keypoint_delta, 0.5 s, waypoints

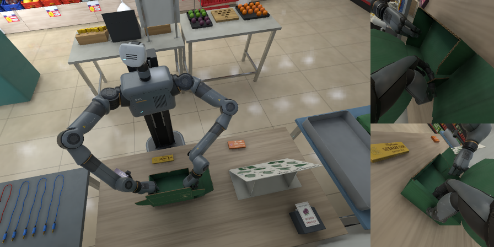R -251 1147 265, 1 99 -13, 98 2 21, 9, tips 17 35 122, 25 61 123, 6 60 122, -14 43 57. L 1 1147 274, 25 90 -36, 95 -15 29, 0, tips 17 -35 108, 24 -51 109, 6 -45 63, -14 -43 56. Base. Camera 1975, -3 83 55, 100 4 0

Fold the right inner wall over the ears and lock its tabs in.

R503518480497501538482501534t502514495i500495499m500493498r500499501 L502502499501499500501499499t505480488i499517487m500500500r500500500 B500500500
